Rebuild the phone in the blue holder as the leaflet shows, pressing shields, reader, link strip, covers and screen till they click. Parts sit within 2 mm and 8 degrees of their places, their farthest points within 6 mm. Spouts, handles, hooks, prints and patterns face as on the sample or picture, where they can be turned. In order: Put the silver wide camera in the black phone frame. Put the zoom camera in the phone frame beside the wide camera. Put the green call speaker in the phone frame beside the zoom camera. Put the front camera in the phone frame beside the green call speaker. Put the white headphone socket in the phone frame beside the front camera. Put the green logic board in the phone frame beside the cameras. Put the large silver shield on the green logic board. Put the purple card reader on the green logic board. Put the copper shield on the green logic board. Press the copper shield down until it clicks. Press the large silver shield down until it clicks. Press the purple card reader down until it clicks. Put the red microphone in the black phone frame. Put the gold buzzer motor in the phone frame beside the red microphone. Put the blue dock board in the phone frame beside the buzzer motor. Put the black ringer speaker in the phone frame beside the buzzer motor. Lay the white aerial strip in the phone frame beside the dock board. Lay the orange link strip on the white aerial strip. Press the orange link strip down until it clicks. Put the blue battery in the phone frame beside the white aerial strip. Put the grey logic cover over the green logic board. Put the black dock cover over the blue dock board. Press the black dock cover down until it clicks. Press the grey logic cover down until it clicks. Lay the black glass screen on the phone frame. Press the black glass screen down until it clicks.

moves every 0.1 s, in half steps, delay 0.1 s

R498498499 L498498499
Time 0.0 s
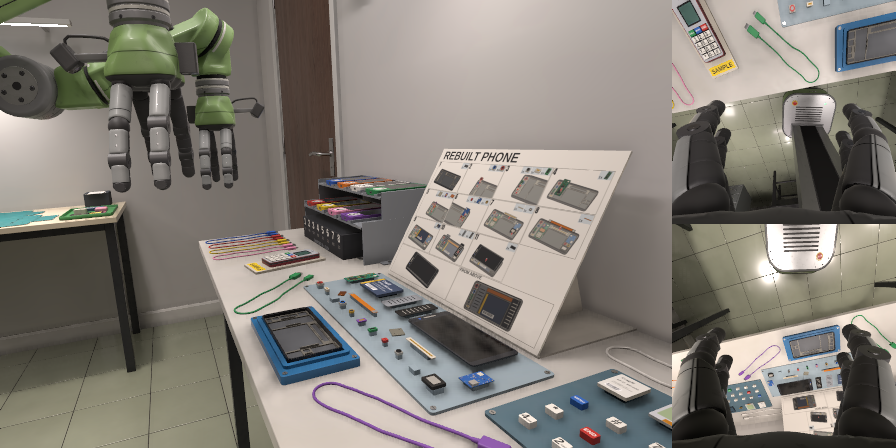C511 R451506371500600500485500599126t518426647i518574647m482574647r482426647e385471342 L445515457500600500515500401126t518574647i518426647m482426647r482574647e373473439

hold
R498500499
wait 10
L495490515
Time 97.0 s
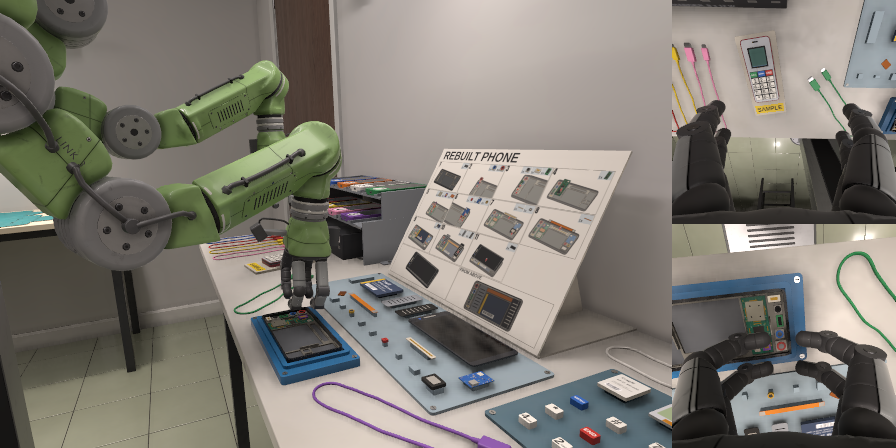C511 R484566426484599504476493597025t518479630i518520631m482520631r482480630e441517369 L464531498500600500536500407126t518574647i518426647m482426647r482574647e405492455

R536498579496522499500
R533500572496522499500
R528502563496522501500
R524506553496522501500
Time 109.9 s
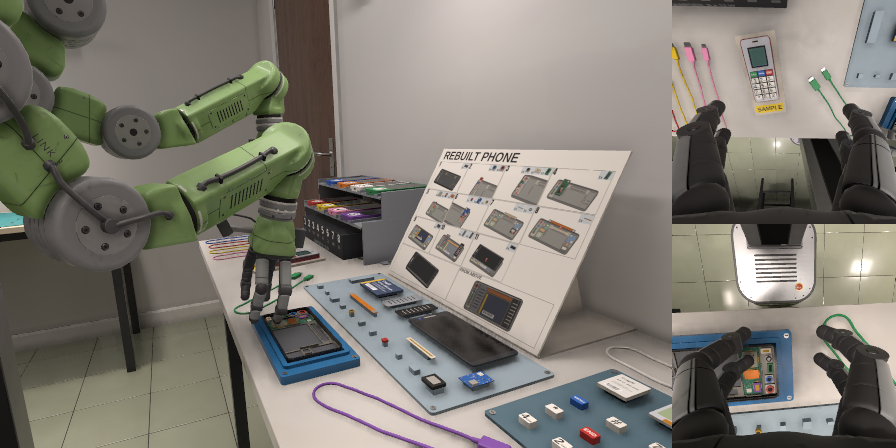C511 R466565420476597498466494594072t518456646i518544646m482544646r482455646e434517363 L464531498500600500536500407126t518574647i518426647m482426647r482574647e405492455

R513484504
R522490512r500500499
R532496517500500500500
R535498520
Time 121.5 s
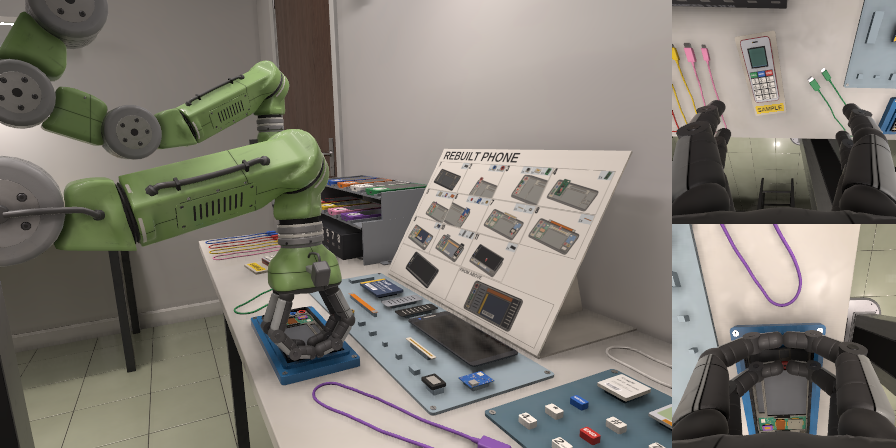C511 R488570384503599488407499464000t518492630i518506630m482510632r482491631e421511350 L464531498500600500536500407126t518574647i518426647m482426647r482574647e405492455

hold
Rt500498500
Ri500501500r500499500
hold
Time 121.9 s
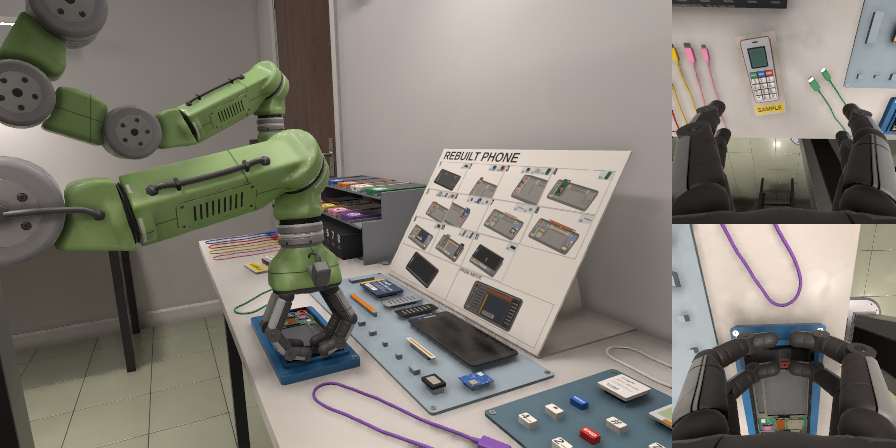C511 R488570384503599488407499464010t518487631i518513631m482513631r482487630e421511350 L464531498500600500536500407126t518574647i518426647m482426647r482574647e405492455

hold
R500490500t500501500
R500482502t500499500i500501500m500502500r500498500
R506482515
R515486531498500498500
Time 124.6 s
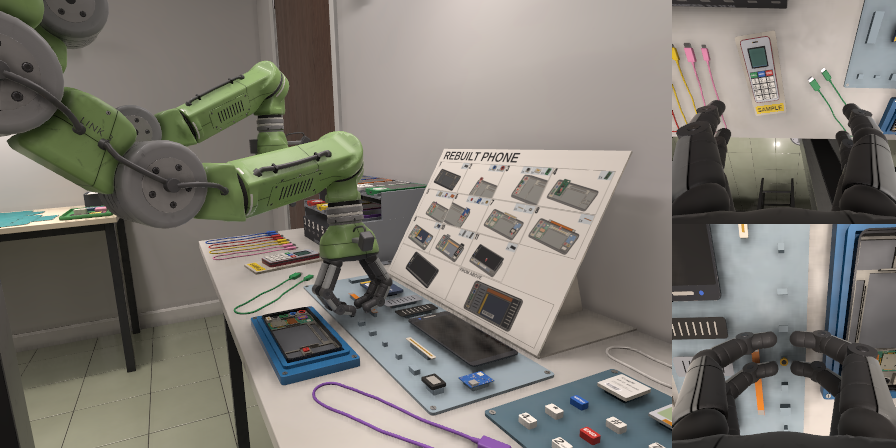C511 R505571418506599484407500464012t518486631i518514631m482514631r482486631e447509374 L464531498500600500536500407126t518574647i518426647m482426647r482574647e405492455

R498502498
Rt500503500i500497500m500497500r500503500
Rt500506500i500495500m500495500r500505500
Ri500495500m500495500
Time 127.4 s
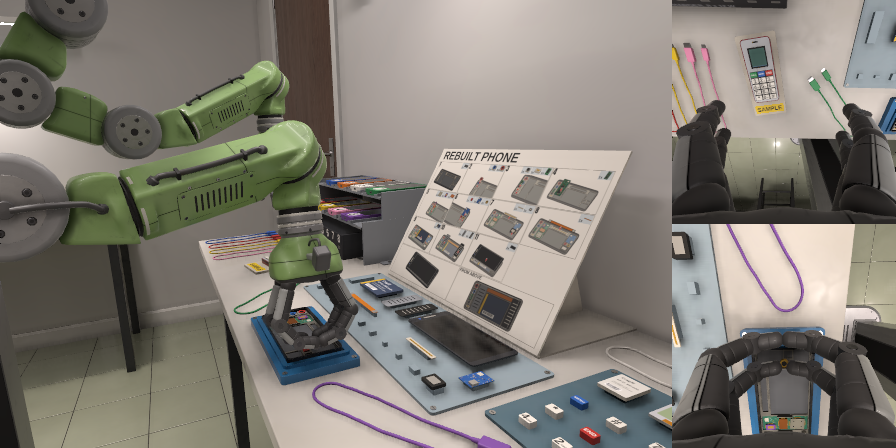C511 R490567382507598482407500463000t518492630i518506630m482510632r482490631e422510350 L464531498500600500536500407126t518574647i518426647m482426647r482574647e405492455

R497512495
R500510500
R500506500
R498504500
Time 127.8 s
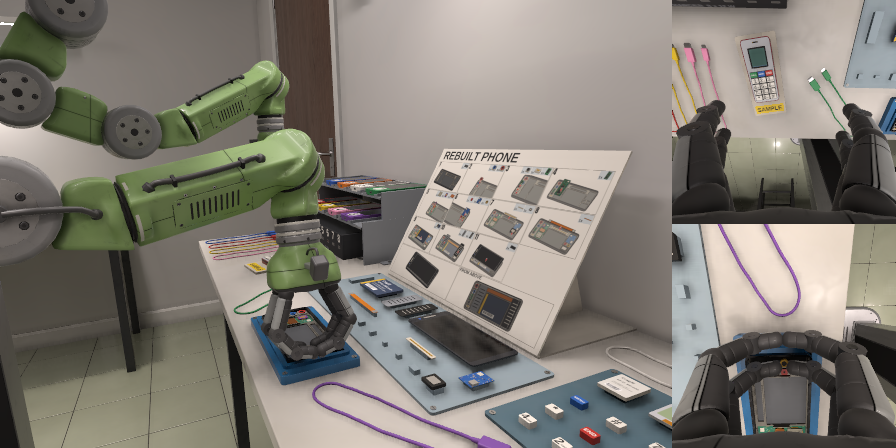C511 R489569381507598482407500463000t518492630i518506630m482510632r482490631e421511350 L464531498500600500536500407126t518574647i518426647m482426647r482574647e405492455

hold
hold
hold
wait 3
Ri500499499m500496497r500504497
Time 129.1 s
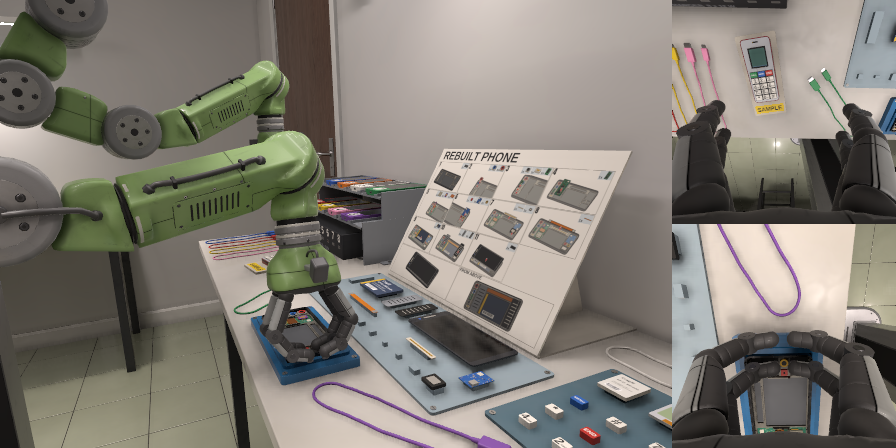C511 R489570381507598482407500464008t518488631i518512631m482512631r482487631e421511350 L464531498500600500536500407126t518574647i518426647m482426647r482574647e405492455

hold
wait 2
R498490498
R502480498t500498500i500502500m500502500r500498500
R516480490
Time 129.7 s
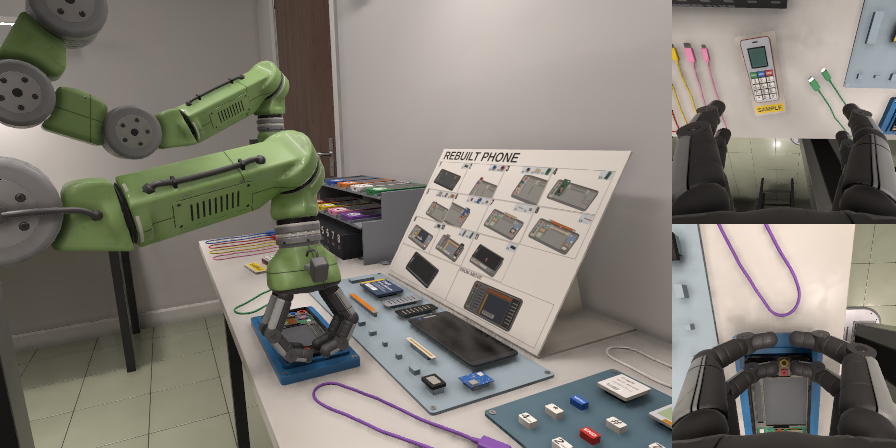C511 R489568381507598482407500464010t518487630i518513631m482513631r482486631e421511350 L464531498500600500536500407126t518574647i518426647m482426647r482574647e405492455

R533486483502500500500
R557488475
R574490467502500500500
R585492463502500500500
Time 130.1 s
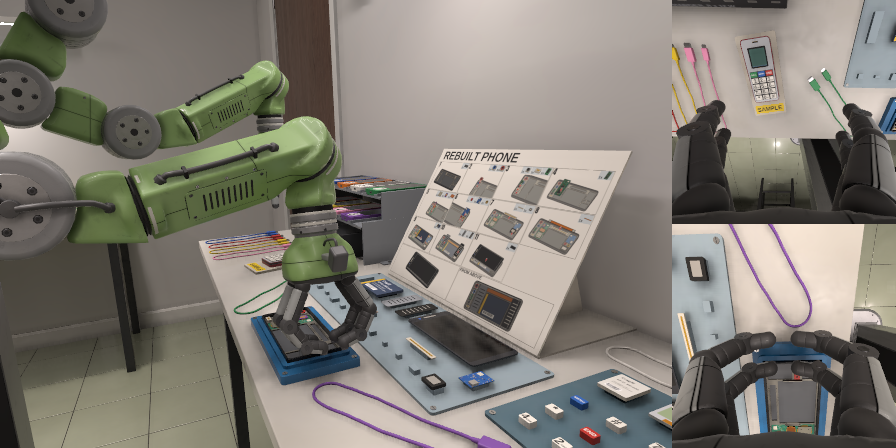C511 R497565378507598483407500464014t518485630i518515631m482515631r482485631e425510352 L464531498500600500536500407126t518574647i518426647m482426647r482574647e405492455

R590494460502500500500
R590498460502500500500
R587500462
R581504464
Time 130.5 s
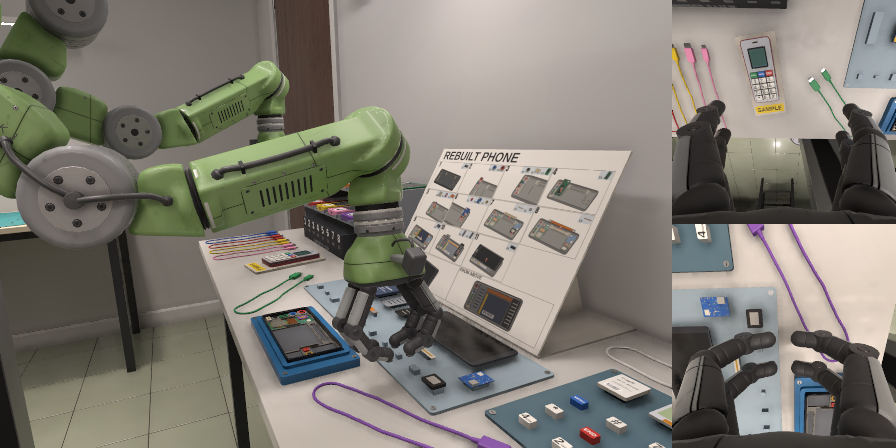C511 R516565370505599485407499464014t518485630i518515631m482515631r482485631e439509357 L464531498500600500536500407126t518574647i518426647m482426647r482574647e405492455

R570508467502500500500
R559510473
R548510479502500498500
R535512485502500498500
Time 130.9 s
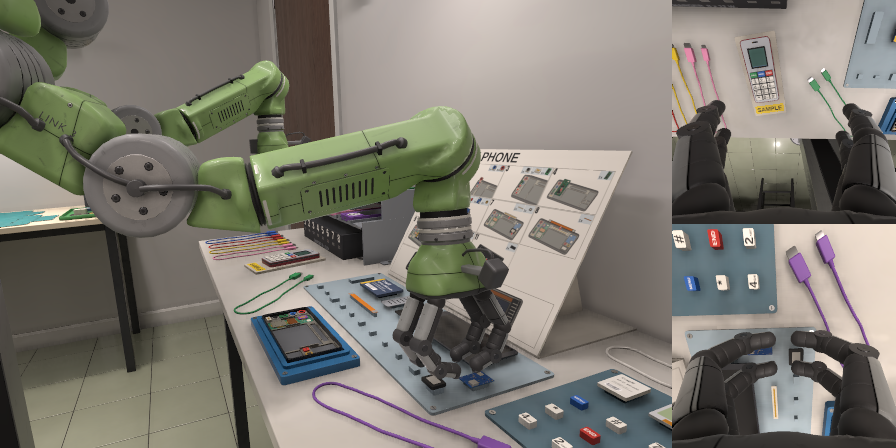C511 R532566362504599486407499464014t518485630i518515631m482515631r482485631e454507358 L464531498500600500536500407126t518574647i518426647m482426647r482574647e405492455

R522512489
R509508495
R502502498
hold
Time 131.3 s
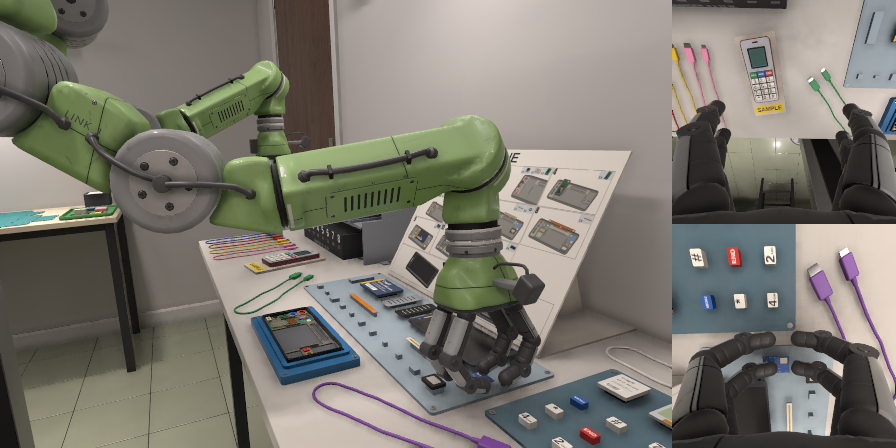C511 R538569360504599487407499464014t518485630i518515631m482515631r482485631e459507358 L464531498500600500536500407126t518574647i518426647m482426647r482574647e405492455

hold
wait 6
R498496502
hold
R498498500
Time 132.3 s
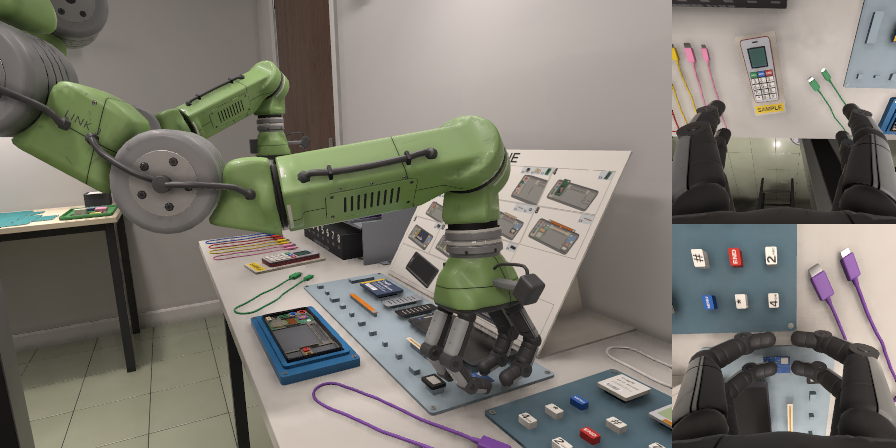C511 R538569360505599487407499464014t518485630i518515631m482515631r482485631e459507358 L464531498500600500536500407126t518574647i518426647m482426647r482574647e405492455

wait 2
R498504500
R498508502
R498506502
R498504500
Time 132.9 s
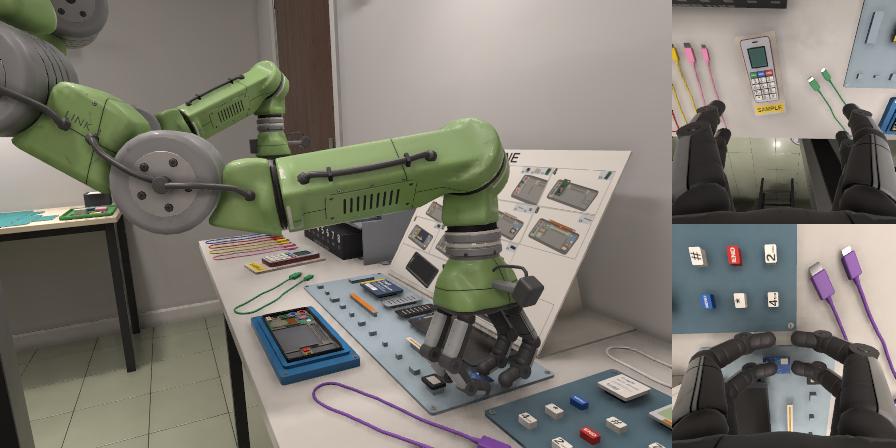C511 R538570360505599487407499464014t518485630i518515631m482515631r482485631e459507358 L464531498500600500536500407126t518574647i518426647m482426647r482574647e405492455

R498504500
hold
hold
Rt500504500i500497500m500497500r500503500
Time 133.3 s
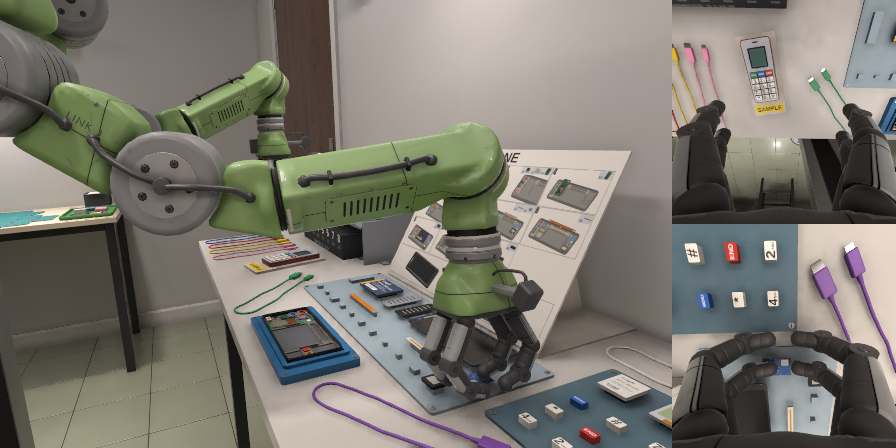C511 R538571361505599487407499464014t518485630i518515631m482515631r482485631e459507358 L464531498500600500536500407126t518574647i518426647m482426647r482574647e405492455

Rt500506500i500494500m500495500r500505500
Rm500495500r500505500
Rt500504500i500494500m500495500r500505500
Rt500503500i500494499m500495500r500505500
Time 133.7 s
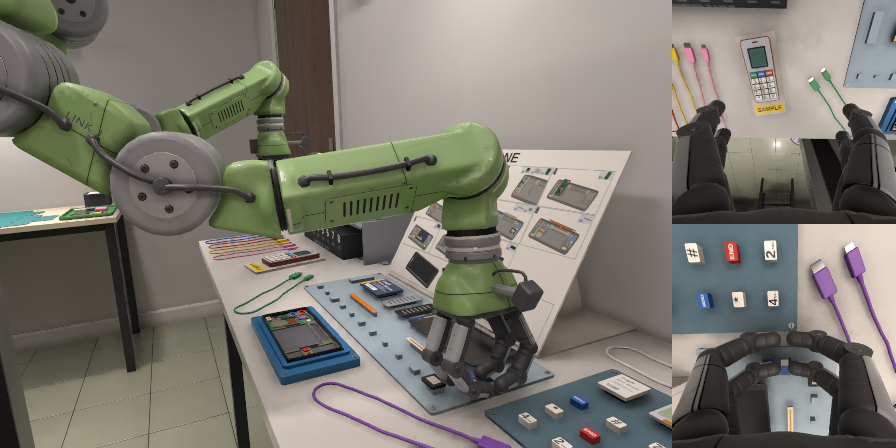C511 R538571361505599487407500464003t518491630i518509631m482510631r482489631e459507358 L464531498500600500536500407126t518574647i518426647m482426647r482574647e405492455

Rt500503500m500495500r500505500
Rt500503500m500499499r500500499
Rt500499499i500499499m500498498r500502498
Rt500501499i500496498m500495497r500505497
hold
Rt500503498i500494497m500492496r500508496
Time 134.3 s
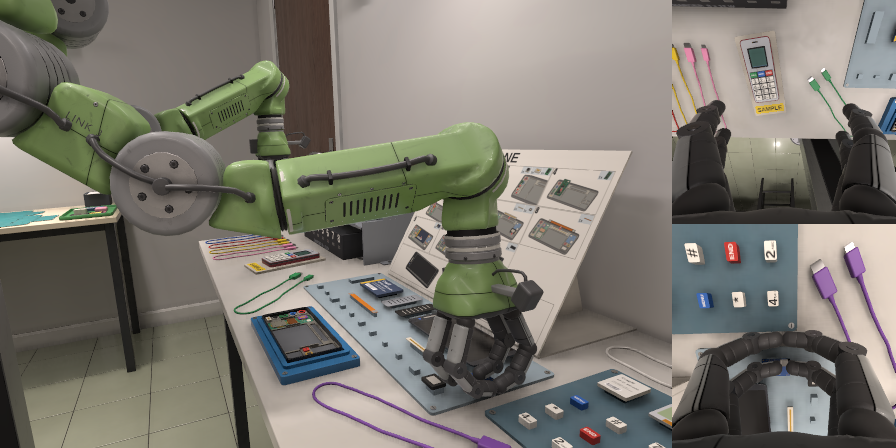C511 R538571361505599487407499464000t518492630i518505630m482510632r482490631e459507358 L464531498500600500536500407126t518574647i518426647m482426647r482574647e405492455

Rt500501499i500498498m500495497r500505497
R498490500
R496482501
R481482507i500498499
R465484515
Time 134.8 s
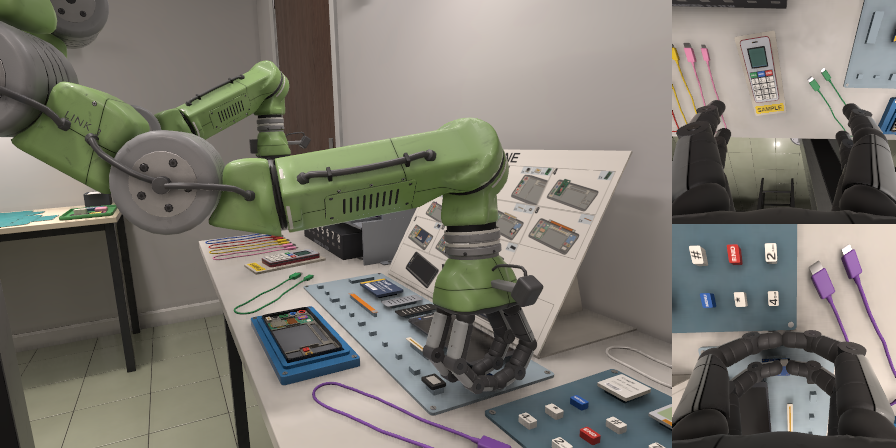C511 R538569361505599487407500464000t518492630i518505630m482510632r482490631e457507358 L464531498500600500536500407126t518574647i518426647m482426647r482574647e405492455

R443486525
R428486533
R419490537
R415492539
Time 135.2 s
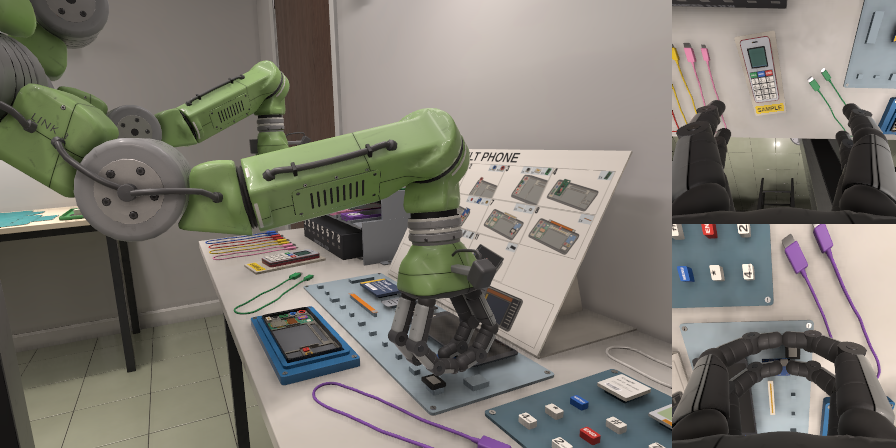C511 R525566367505599487407500464000t518492630i518505630m482510632r482490631e444509358 L464531498500600500536500407126t518574647i518426647m482426647r482574647e405492455

R415492539
R417494539
R421498536
R430502533
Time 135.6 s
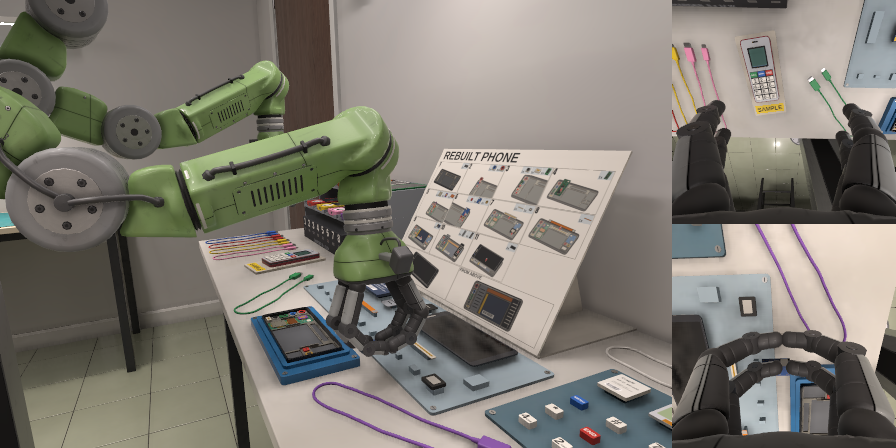C511 R509564375506599486407500464000t518492630i518505630m482510632r482490631e433510356 L464531498500600500536500407126t518574647i518426647m482426647r482574647e405492455

R441504527
R452506521
R465506515
R476508510
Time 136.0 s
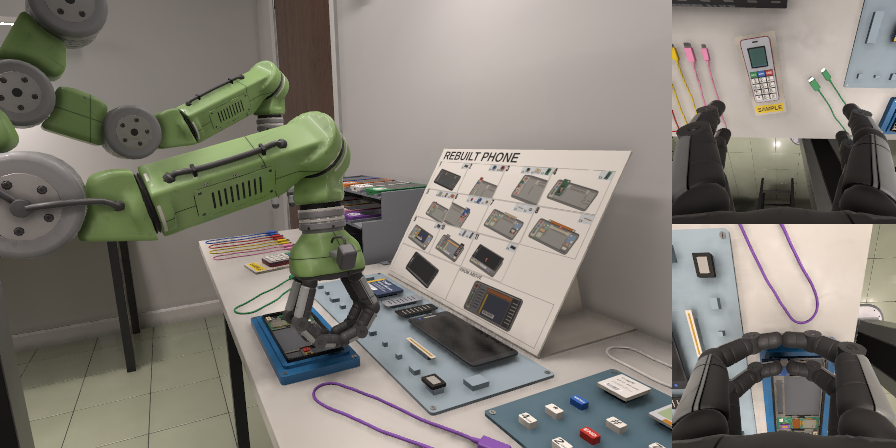C511 R495565381505599486407500464000t518492630i518505630m482510632r482490631e425510352 L464531498500600500536500407126t518574647i518426647m482426647r482574647e405492455

R487512504
R496512501
R498510500
R498508498
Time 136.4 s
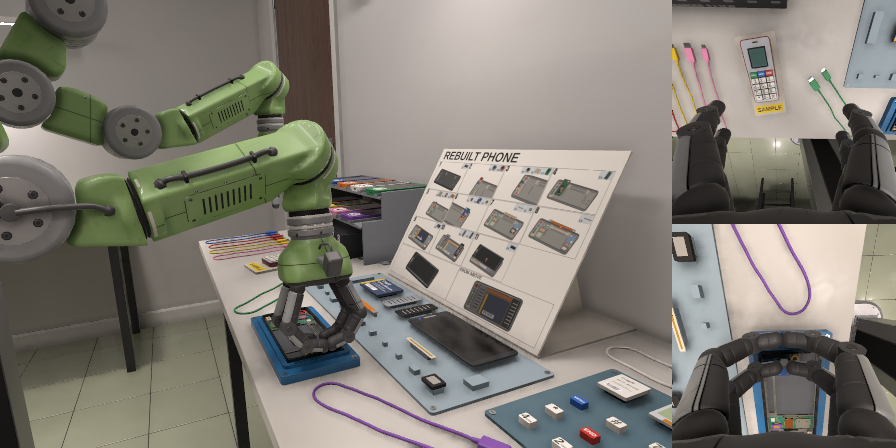C511 R492568382505599487407500464000t518492630i518505630m482510632r482490631e423511351 L464531498500600500536500407126t518574647i518426647m482426647r482574647e405492455

hold
hold
R498500500
hold
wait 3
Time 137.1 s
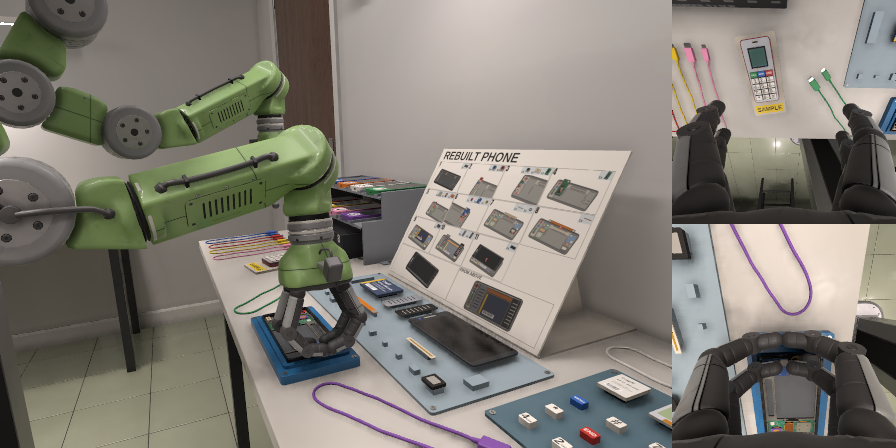C511 R492569382505599487407499464000t518492630i518505630m482510632r482490631e423512351 L464531498500600500536500407126t518574647i518426647m482426647r482574647e405492455

hold
R500498498502498500500
hold
R498500500500500500500
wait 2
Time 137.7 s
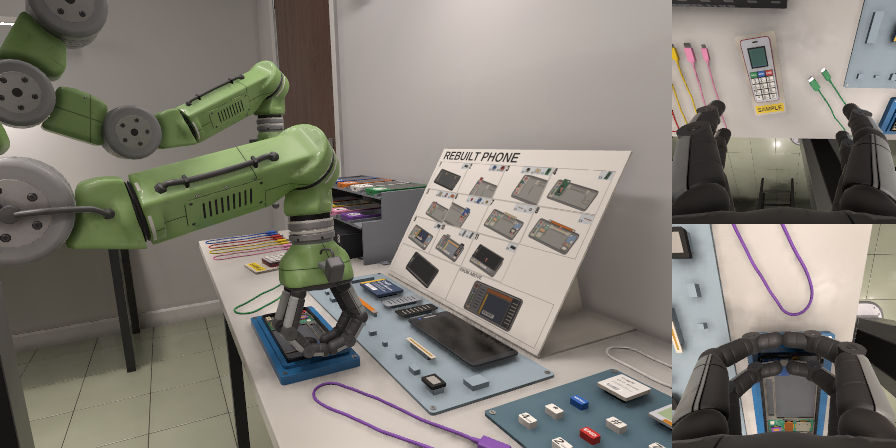C511 R492569382504599487407499463000t518492630i518505630m482510632r482490631e423512351 L464531498500600500536500407126t518574647i518426647m482426647r482574647e405492455

hold
R498498498
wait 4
R500506500
R500512500
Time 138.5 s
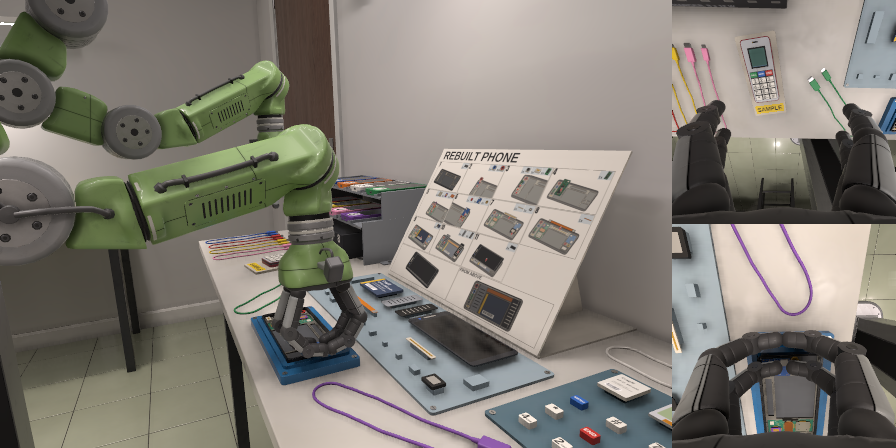C511 R492569382504599487407499463000t518492630i518505630m482510632r482490631e423512351 L464531498500600500536500407126t518574647i518426647m482426647r482574647e405492455

R498508500
hold
Rt500499500i500500499m500497498r500503498
Rt500497500i500504500m500501499r500500499
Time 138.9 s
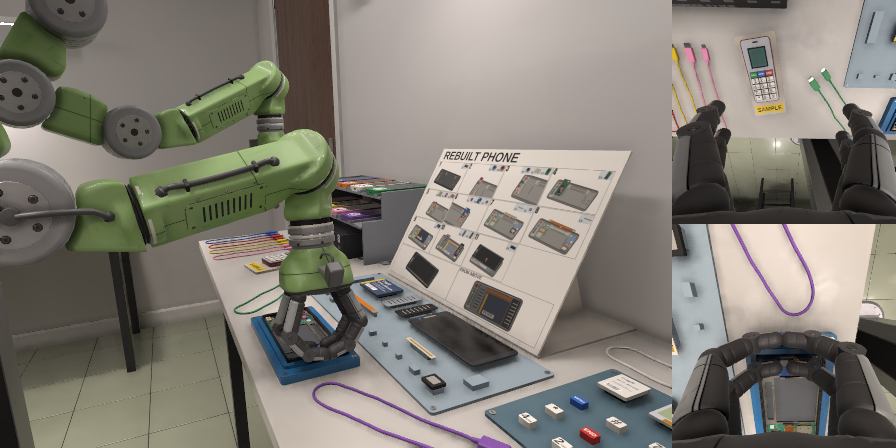C511 R492570382505599487407500463000t518492630i518505630m482510631r482490631e423512351 L464531498500600500536500407126t518574647i518426647m482426647r482574647e405492455

Rt500495500i500507500m500503499r500497499
Ri500507501
Rm500503500r500496500
hold
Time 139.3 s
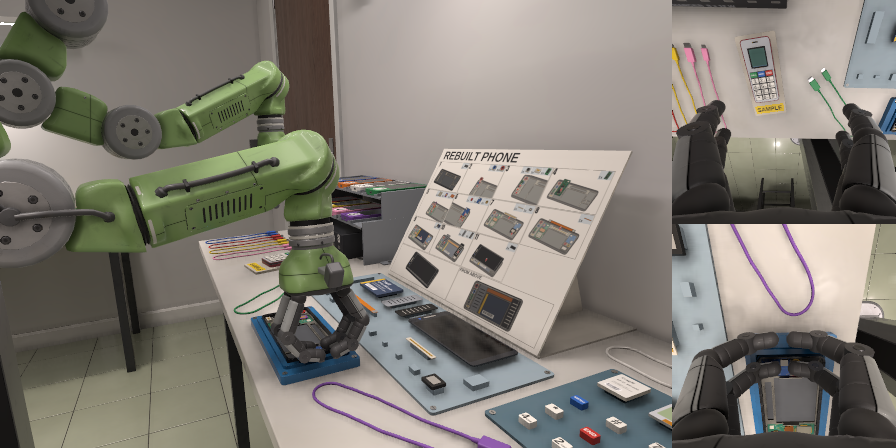C511 R492570382504599487407499463008t518487630i518511630m482512630r482488630e423512351 L464531498500600500536500407126t518574647i518426647m482426647r482574647e405492455

hold
hold
Rr500500501
hold
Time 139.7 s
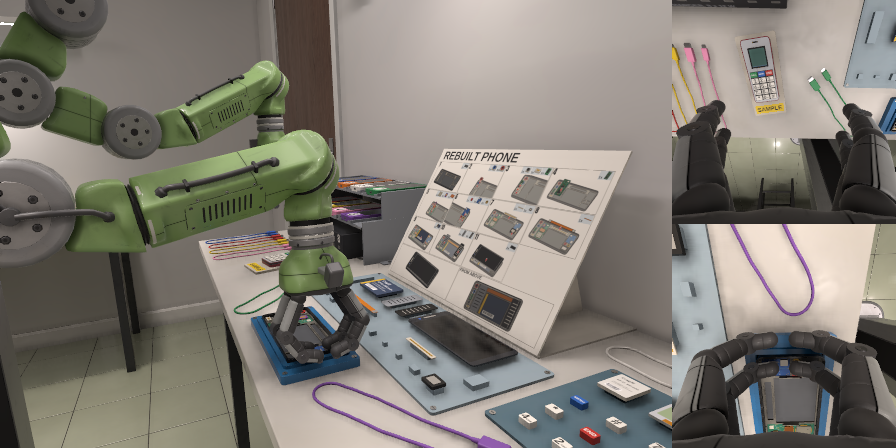C511 R492570382504599487407499463010t518487630i518513631m482513631r482486630e423512351 L464531498500600500536500407126t518574647i518426647m482426647r482574647e405492455

hold
R498490498
R501482496t500497500i500503500m500503500r500497500
R514482490t500494501i500506500m500506500r500494500
R531486481498500500500i500506500
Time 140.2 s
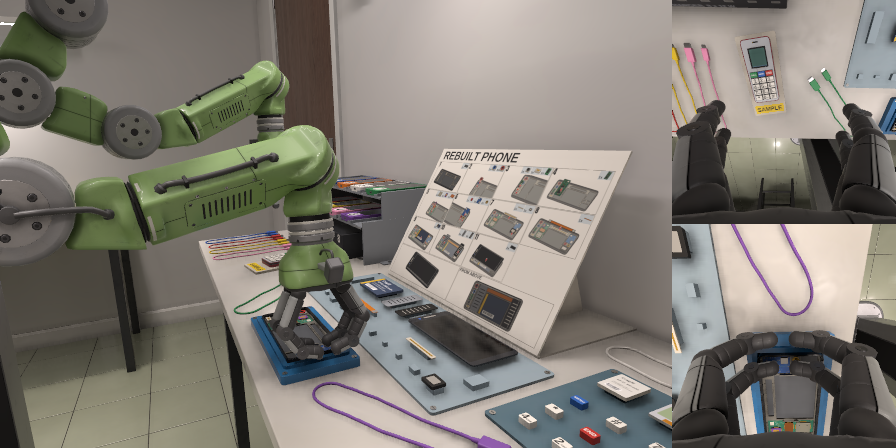C511 R493568382505599487407500463011t518486630i518513631m482514631r482486631e423511351 L464531498500600500536500407126t518574647i518426647m482426647r482574647e405492455

R552488470
R565490460t500499500
R574494455498500498500
R576496454
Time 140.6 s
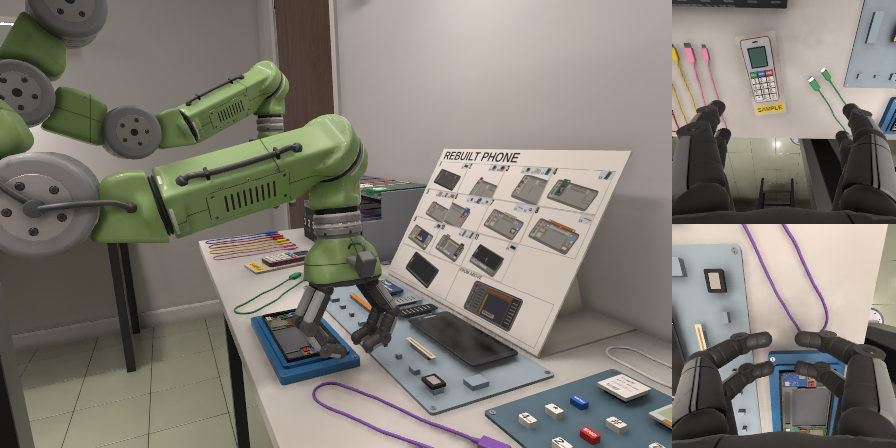C511 R505566375504599487407499463022t518481631i518519631m482519631r482481631e433511355 L464531498500600500536500407126t518574647i518426647m482426647r482574647e405492455

R572498457498500498500
R563502462
R552506468496500497500
R541508474
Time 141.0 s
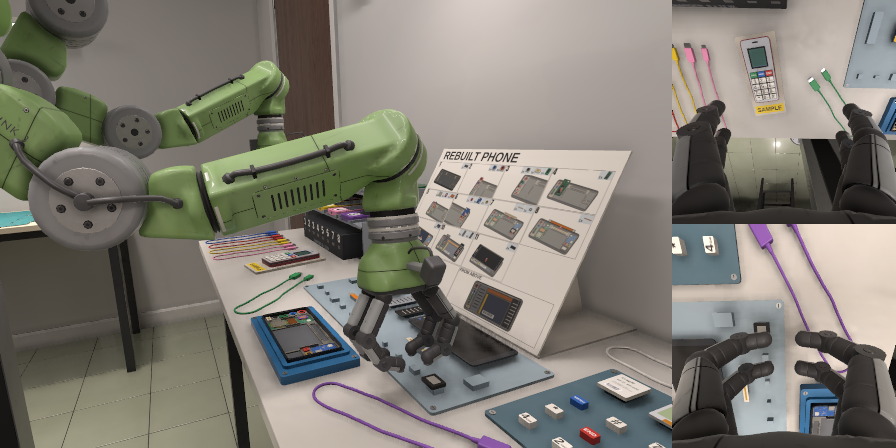C511 R521566366505599486407499463022t518481631i518519631m482519631r482481631e444510357 L464531498500600500536500407126t518574647i518426647m482426647r482574647e405492455

R529510482
R520510487498500498500
R509506493
hold
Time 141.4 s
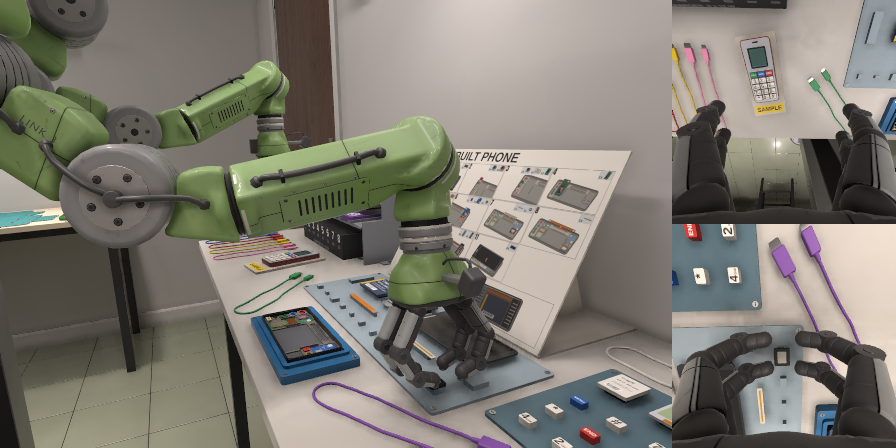C511 R527569362505599484407499463022t518481631i518519631m482519631r482481631e448510357 L464531498500600500536500407126t518574647i518426647m482426647r482574647e405492455

hold
hold
hold
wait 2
R498504500
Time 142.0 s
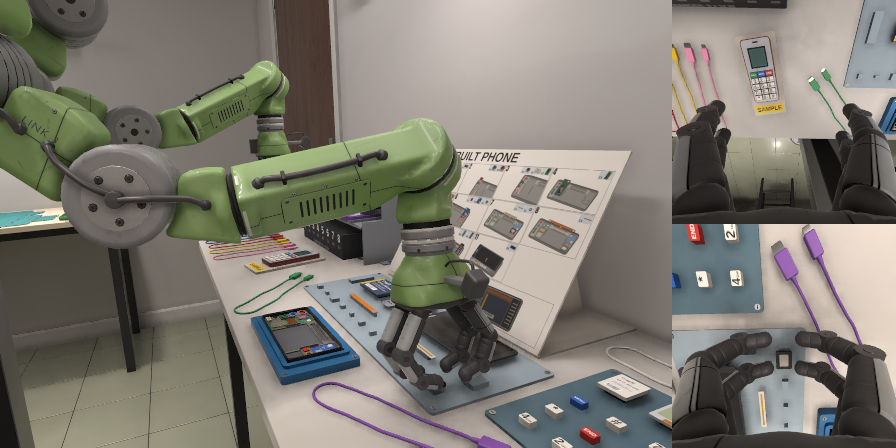C511 R527569362506599484407500463022t518481631i518519631m482519631r482481631e448510357 L464531498500600500536500407126t518574647i518426647m482426647r482574647e405492455

R498508500
R498508500
R500504500
R500502500
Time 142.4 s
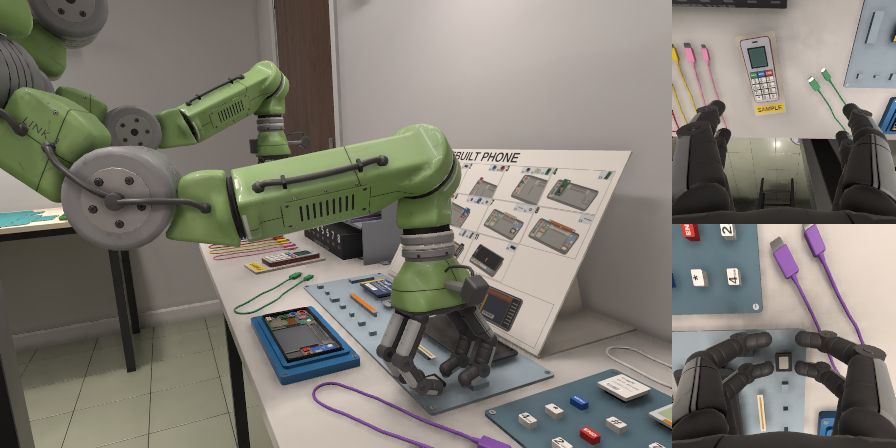C511 R527570362506599484407500463022t518481631i518519631m482519631r482481631e448510357 L464531498500600500536500407126t518574647i518426647m482426647r482574647e405492455

hold
hold
Rt500504500i500497500m500497500r500503500
Rt500506500i500495500m500495500r500506500
R498500500i500495500m500495500
